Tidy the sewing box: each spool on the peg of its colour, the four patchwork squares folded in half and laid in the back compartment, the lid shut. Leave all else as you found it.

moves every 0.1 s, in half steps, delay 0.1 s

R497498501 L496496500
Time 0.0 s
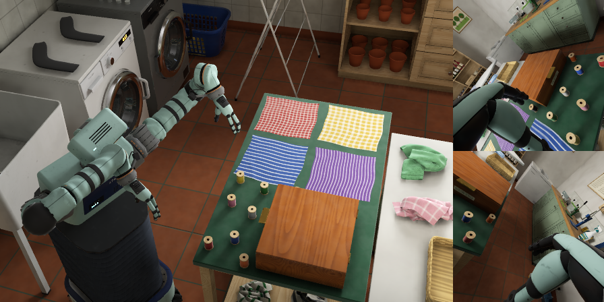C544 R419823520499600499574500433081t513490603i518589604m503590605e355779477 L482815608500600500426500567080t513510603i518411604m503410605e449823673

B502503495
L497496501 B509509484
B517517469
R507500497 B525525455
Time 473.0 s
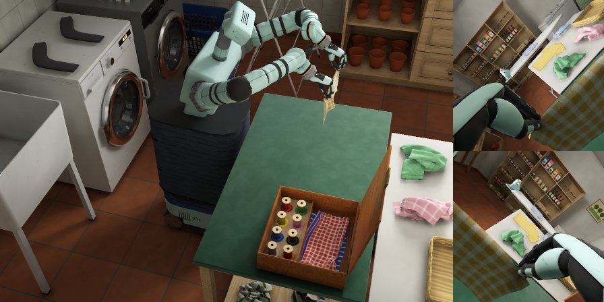C544 R581827662519598492592479467000t513537605i518547605m504542606e493786623 L600828708519598493408520533000t512469604i519462604m504460604e568812789

B500465501
B501459501
B501454502
B500449502
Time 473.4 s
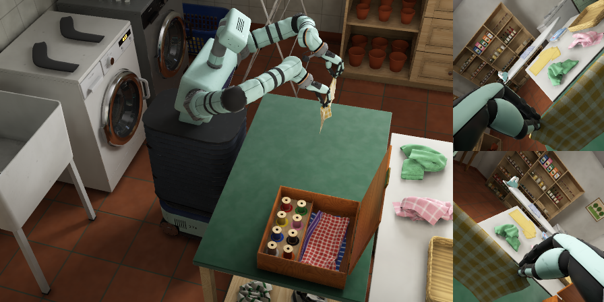C544 R576827648520598493592479467000t513537605i518547605m504542606e488786609 L594827693519598493408520533000t512469604i519462604m504460604e563812775

B500444502
B500441502
B500438502
B501434502
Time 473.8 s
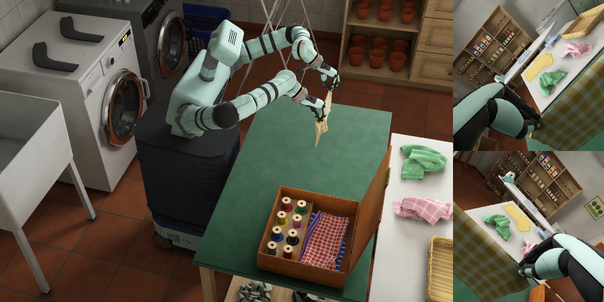C544 R569827625520598493592479467000t513537605i518547605m504542606e481786586 L586827671519598494408520532000t512469604i519462604m504460604e554812753

B501432503
B501431503
B500430502
B500429502
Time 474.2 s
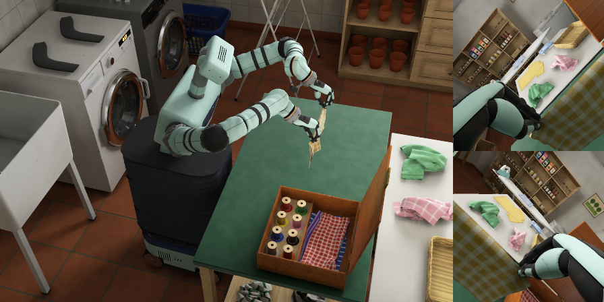C544 R560827597520598493592479468000t513537605i518547605m504542606e472786558 L577828643519598494407520532000t512469604i519462604m504460604e544812725

B501429503
B501431503
B500432502
B500434502
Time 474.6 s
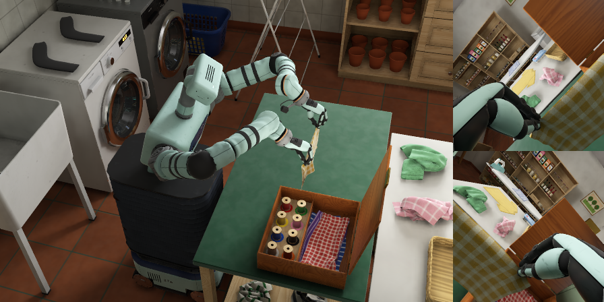C544 R550827568520598493593479469000t513537605i518547605m504542606e463786528 L567827614519598494407520531000t512469604i519462604m504460604e534812696

B501437502
B501440502
B500444502
B500448502
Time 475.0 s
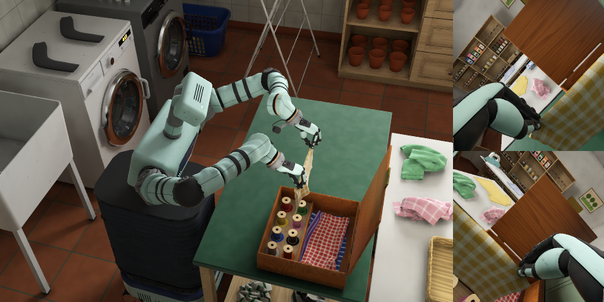C544 R542827542520598494593479469000t513537605i518547605m504542606e455786501 L559827588519598494407520530000t512469604i519462604m504460604e525812670

B500453502
B500459502
B500465501
L499498506498500499500 B500470501
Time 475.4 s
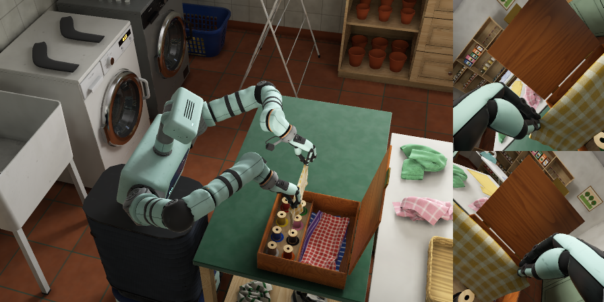C544 R535827522520598494593479470000t513537605i518547605m504542606e449786482 L552827568519598495407520530000t512469604i519462604m504460604e518812650

B501476501
B501483501
B500490500
R499496506 B500496500
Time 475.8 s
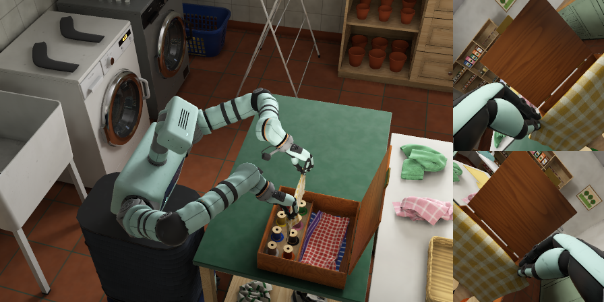C544 R533827512520598494593479470000t513537605i518547605m504542606e447786471 L549827558520598494407521529000t512469604i519462604m504460604e515812640

hold
L500496504
hold
hold
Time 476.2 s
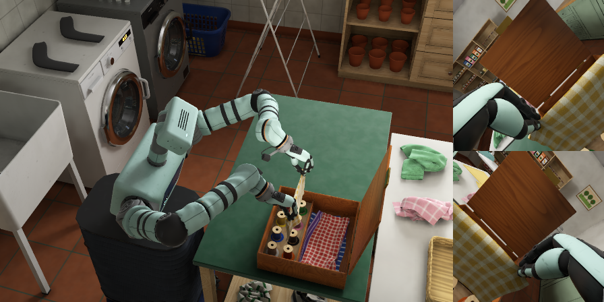C544 R532827512520598494593479470000t513537605i518547605m504542606e446786470 L549827558520598494407521529000t512469604i519462604m504460604e514812639

hold
hold
hold
hold
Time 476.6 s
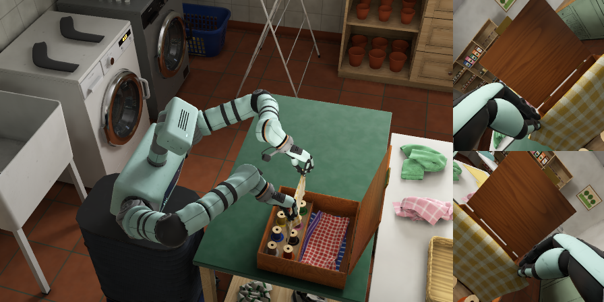C544 R532827512520598494593479470000t513537605i518547605m504542606e446786470 L549827558520598494407521529000t512469604i519462604m504460604e514812639

hold
hold
hold
hold
hold
